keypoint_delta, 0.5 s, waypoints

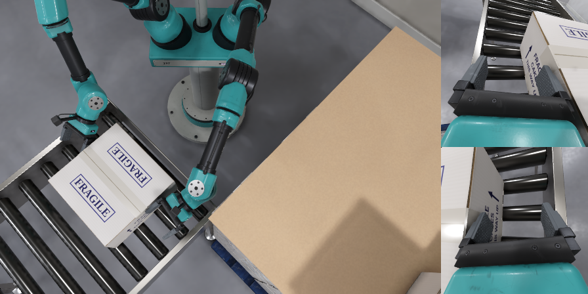R -505 1117 393, -45 57 -69, -80 9 60, 91. L -190 1112 119, -78 25 -57, -59 -4 80, 92. Camera 2102, 1 94 33, 100 -1 0

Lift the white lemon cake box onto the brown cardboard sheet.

R510481491504501498496501503 L486480511498500507501501498
